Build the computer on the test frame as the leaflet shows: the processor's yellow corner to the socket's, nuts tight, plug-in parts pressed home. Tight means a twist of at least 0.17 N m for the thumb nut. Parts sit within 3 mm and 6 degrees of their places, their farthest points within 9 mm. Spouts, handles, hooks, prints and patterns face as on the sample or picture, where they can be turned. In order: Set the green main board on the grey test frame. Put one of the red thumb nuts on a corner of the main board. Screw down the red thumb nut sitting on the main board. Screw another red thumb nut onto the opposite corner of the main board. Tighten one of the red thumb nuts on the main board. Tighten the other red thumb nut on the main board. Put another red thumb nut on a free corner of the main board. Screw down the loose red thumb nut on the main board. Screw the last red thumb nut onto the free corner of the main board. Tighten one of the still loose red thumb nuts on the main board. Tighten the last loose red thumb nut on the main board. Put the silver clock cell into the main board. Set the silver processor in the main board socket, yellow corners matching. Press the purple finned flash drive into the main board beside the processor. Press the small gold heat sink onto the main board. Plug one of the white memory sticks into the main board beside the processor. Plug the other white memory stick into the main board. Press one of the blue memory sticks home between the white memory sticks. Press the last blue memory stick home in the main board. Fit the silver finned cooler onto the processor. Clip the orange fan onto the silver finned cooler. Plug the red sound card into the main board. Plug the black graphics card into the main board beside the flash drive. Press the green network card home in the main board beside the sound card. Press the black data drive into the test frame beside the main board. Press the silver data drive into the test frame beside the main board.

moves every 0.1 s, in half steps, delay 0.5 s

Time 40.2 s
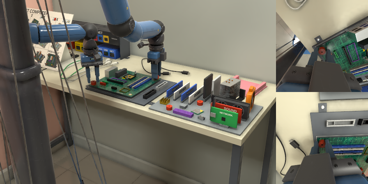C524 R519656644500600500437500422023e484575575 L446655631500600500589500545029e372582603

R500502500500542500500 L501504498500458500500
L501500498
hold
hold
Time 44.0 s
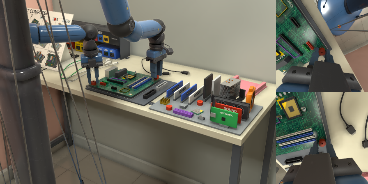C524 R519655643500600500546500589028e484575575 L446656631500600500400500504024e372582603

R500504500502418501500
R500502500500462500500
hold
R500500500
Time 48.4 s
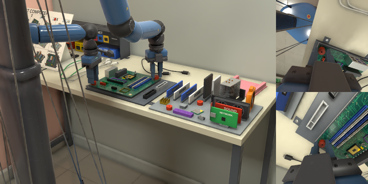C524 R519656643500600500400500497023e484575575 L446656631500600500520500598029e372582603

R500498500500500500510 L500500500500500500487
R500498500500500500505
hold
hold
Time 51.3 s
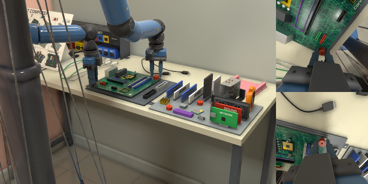C524 R519655643500600500600500506028e484575575 L446656631500600500453500412024e372582603

R500498500500392500500 L498498499500616500500
R500498500500392500500 L500498500500616500500
R500498500500394500500 L500498500500616500500
R500502500501392498500 L500498500500590500500
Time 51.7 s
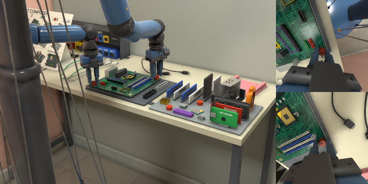C524 R519655643500600500563500577028e484575575 L446656631500600500402500481024e372582603

R500504500501392498500 L500498500500542500500
R498504499500418500500
R498502499500462500500
hold
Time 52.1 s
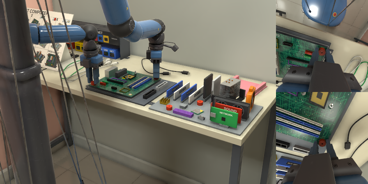C524 R519655643499600500485500599028e484575575 L446656631500600500424500564024e372582603

hold
hold
hold
hold
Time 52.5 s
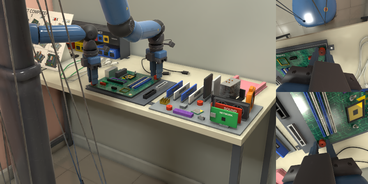C524 R519656643500600500427500568028e484575575 L446656631500600500446500584024e372582603

hold
L500496500
hold
hold
R500500500500500500487 L500496500500500500510
L500496500500500500505
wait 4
R501498498500526500500 L498498499500474500500
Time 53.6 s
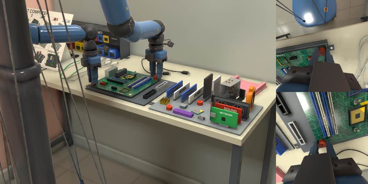C524 R519656643500600500426500567028e484575575 L446656631500600500446500584024e372582603

R501498498500574500500 L499496497500428500500
R501498498500606500500 L499494497500396500500
R501498498500614500500 L500496500500386500500
R501498498500614500500 L500500500499386502500
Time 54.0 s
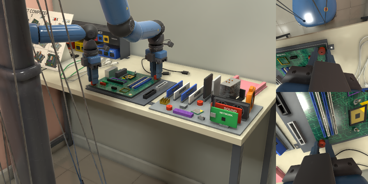C524 R519656643500600500426500567023e484575575 L446656631500600500446500584029e372582603

R501498498500616500500 L501500498499386502500
R501498498500618500500 L501500498500386500500
R501498498500616500500 L500498500502386501500
R501498498500616500500 L498498499502384501500
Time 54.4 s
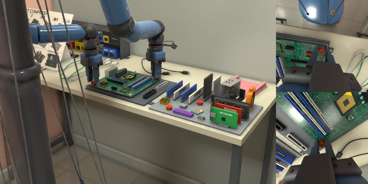C524 R519656643500600500476500597023e484575575 L446655631500600500408500540029e372582603

R501498498502616501500 L501500498500386500500
R501498498500616500500 L500502500500386500500
R502498497500616500500 L500504500500386500500
R499498497499616502500 L499504497500412500500
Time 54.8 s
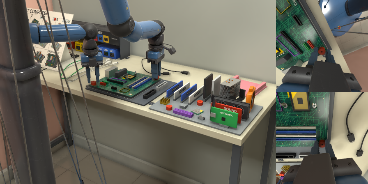C524 R519656644500600500561500579023e484575575 L446655631500600500411500455029e372582603

R499498497499616502500 L499502497500458500500
R499498497499616502500
R499498497499616502500
R499498497500616500500
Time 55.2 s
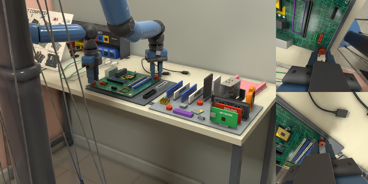C524 R519656644500600500600500503023e484575575 L446656631500600500479500402029e372582603

R499498497500616500500
R499498497500616500500
R499498497500616500500
R499498497502616501500
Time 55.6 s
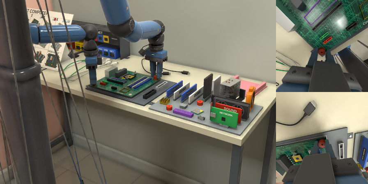C524 R519656644500600500565500424023e484575575 L446656631500600500508500400029e372582603

R498498499502616501500
R498498499500616500500
R498498499500616500500
R500498500500616500500
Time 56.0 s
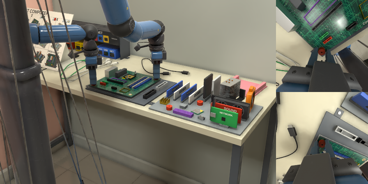C524 R519656643500600500481500402023e484575575 L446656631500600500508500400029e372582603

R500498500499614502500
R500498500499588502500
R500498500500542500500
hold
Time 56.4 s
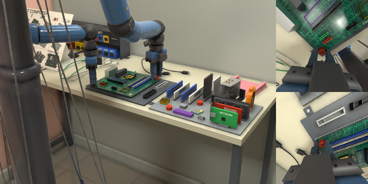C524 R519656643500600500411500454023e484575575 L446656631500600500508500400029e372582603

hold
R500498500502500501510 L500500500500500500487
R500498500500500500506
hold
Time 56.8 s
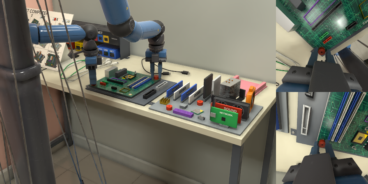C524 R519656643500600500403500524023e484575575 L446656631500600500508500400029e372582603

L500498500
hold
hold
R499500497500492500500 L500498500500506500500
R501496498500456500500 L500498500500536500500
